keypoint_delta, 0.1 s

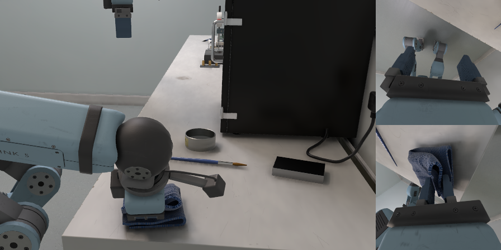R -63 338 543, -4 82 57, 7 58 -81, 21. L -171 130 1066, 0 100 0, 16 0 -99, 94. Camera 377, 0 35 94, 100 -1 0

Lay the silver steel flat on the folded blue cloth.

R500490509502523474502513468 L500500500
